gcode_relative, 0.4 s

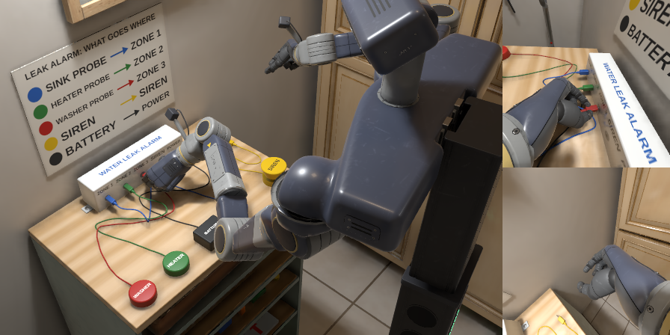R 488 -358 226, 67 18 -72, 26 -97 0, 12, tips 15 27 124, 15 66 125, 6 44 74, -10 40 66, -22 39 60. L 638 14 41, 67 -17 -73, -10 -99 13, 0, tips 13 -37 124, 16 -58 126, 7 -45 63, -10 -43 56, -22 -42 51. Base. Camera -196 806 1072, 40 -62 -67, -85 -53 -2

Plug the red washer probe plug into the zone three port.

T1 G91 G1 X0.4 Y0.1 Z-0.2 A0.0 B0.0 C0.0 S12.4
T2 G91 G1 X5.0 Y-1.6 Z1.1
T2 M100 (thumb) -0.9 1.0 1.1
